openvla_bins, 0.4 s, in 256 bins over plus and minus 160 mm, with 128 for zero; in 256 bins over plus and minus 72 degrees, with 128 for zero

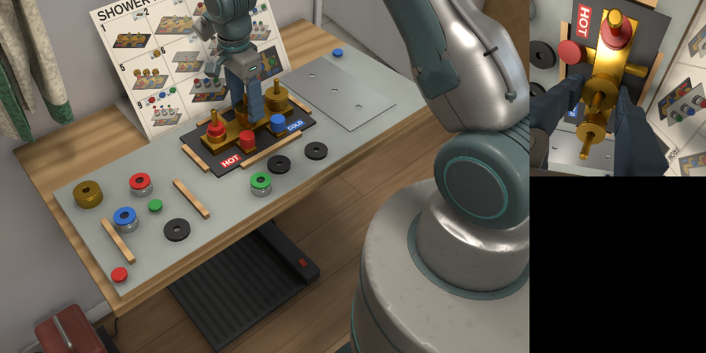R -54 -159 1098, 4 68 73, -60 -57 56, 51. Camera 773, -4 -68 -73

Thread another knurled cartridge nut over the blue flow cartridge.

143 126 129 131 182 185 113
